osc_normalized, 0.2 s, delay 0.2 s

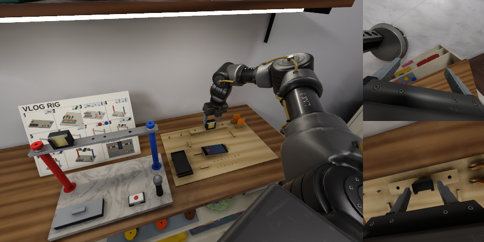R 558 -605 80, 21 -8 -97, -36 -93 0, 66. L 354 411 236, 0 0 -100, 89 46 0, 110. Base. Head -38 38. Camera 117 -53 619, 62 -49 -62, -62 -78 0

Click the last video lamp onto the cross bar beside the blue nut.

[0.003, -0.002, -0.029, 0.000, 0.000, 0.000, -0.19, 0.000, 0.000, 0.000, 0.000, 0.000, 0.000, -1.00, 0.000, 0.000, 0.000, 0.000, 0.000]
